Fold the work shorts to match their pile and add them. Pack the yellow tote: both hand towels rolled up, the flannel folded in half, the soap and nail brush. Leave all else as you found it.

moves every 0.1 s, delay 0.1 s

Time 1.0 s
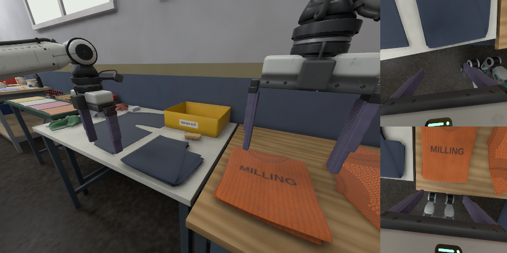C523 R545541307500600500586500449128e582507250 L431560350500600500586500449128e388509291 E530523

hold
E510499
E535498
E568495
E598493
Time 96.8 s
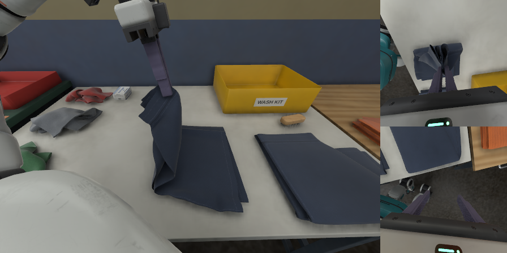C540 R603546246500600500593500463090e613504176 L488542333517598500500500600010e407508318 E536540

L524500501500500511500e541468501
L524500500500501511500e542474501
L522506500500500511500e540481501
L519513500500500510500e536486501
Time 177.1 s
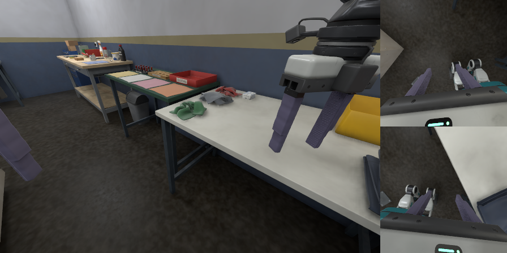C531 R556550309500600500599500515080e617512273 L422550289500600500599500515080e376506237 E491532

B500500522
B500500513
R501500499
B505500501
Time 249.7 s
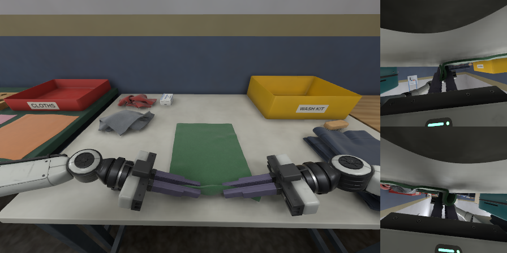C535 R522586300405531504496500400008e634543244 L506586301595531496504500600010e377550269 E500536

R499479504500500507500e501507497 L501479504500500493500e499516493
R500480504500500507500e501509496 L501480504500500493500e500516494
R500480504500500507500e500512496 L501480504500500492500e500515495
R500480504500500507500e500514496 L501480504500500492500e500515495
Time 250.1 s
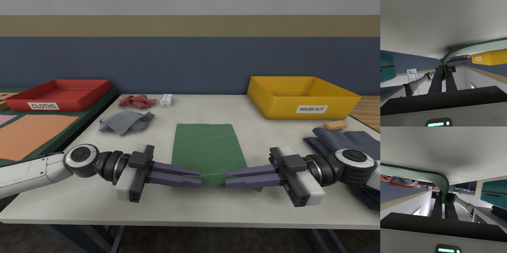C535 R522578302402522503497500400008e634546243 L506578302598522496504500600010e376556267 E500536

R500485503500500506500e500511497 L500484503500500494500e501512496
R500493501e500506499 L500493502e501506498
Le500503499
hold
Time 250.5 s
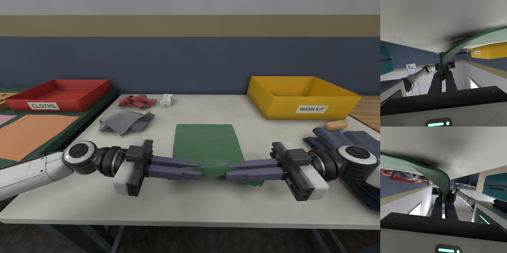C535 R522572303401515503497500400008e634551242 L507572304599515496504500600010e377561265 E500536

hold
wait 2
R500488507507500502500 L500488506507500498500e502506500
R501476514514499503500 L501476513514501497500e505505505
R501471516516498503500 L501472516516502497500e507502509
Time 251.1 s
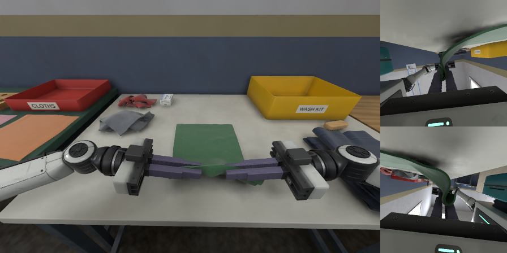C535 R522570304401514504497504400008e634551242 L507570305599514497504496600010e377562265 E500536

R501472516516498503500e496505510 L501471517516501496500
R501471516517499503500e494511511 L501471516516501496500
R501472515517499503500e494514510 L501471515517502496500
R501472516517499503500e492514513 L501471516517501496500
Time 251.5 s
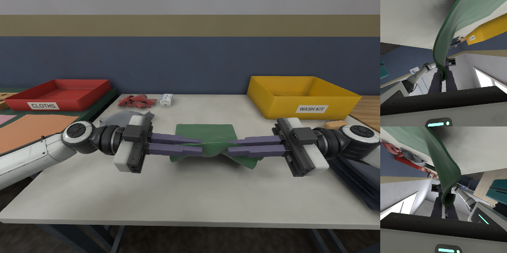C535 R522558311400509504499528404008e632553247 L507558311599510497506472596010e380562269 E500536

R501473515517499503500e491515514 L501473515516501496500
R501481510517499502500e492514511 L500481510516501497500
R500489506517499501500e493513508 L500489505517501498500
R500492503517499500500e494513505 L500492504518500499500
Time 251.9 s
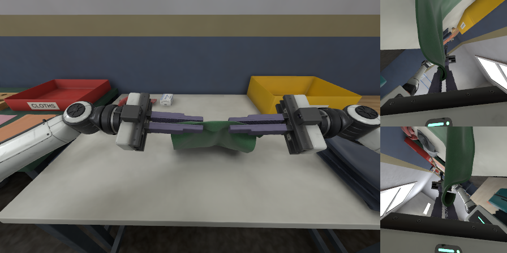C535 R522547317400505504499552415008e629559252 L508547317600505496506448585011e384562274 E500536

R500493503518500500500e493514505 L500493503518501499500
R500493503518500500500e493513505 L500493503518501499500
R500493503518499500500e494509505 L500494503518501499500
R501492503518499500500e495506505 L500493503518500499500
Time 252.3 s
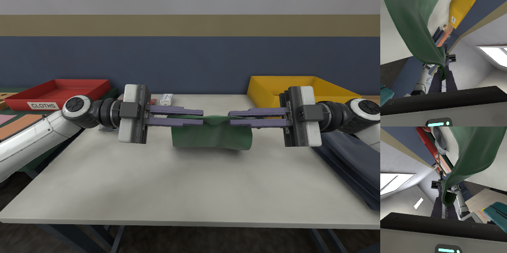C535 R522544318400504504500573431008e626565254 L508543319600505496506427568010e386564275 E500536

R501492503518499500500 L500493503517500499500
R500493503517499500500 L500492503517501499500
R500493503517500500500 L500493504518501499500
R500493503518500499500 L500493503518501499500
